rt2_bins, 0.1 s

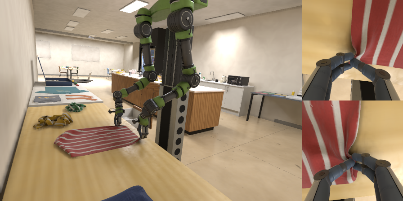R 293 -164 814, 5 -3 -100, -4 -100 3, 0, tips 0 -4 140, 12 7 143, -12 6 143. L 251 152 837, 5 3 -100, 3 -100 -3, 0, tips 0 3 140, 12 -6 144, -12 -6 144. Base. Camera 784 1032 1309, -54 -81 -21, -84 54 7

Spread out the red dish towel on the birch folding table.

0 128 128 128 128 128 128 255 128 129 128 128 127 128 128 127 128 128 128 128 128 128 128 255 128 128 128 128 128 128 128 128 128 128 128 128
